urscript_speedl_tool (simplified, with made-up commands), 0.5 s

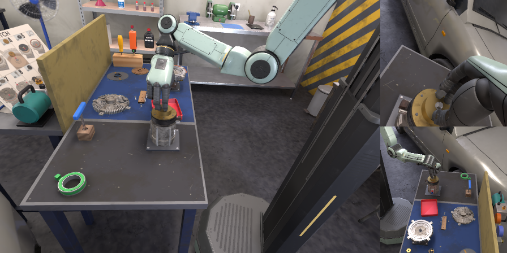R -59 402 652, 0 100 0, -17 0 -98, 22, tips 19 36 149, 31 76 150, 8 77 150, -14 48 79. Base. Camera 582, 6 61 79, 100 -9 0

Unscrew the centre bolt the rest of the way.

speedl(in_tool([0.002, 0.001, 0.000, 0.00, 0.01, 1.61]), a=5)
rq_move(207)
set_thumb([0.000, 0.000, 0.000])
set_index([0.000, 0.000, 0.000])
set_middle([0.000, 0.000, 0.000])
set_ring([0.000, 0.000, 0.000])
set_base([0.000, 0.000, 0.000])
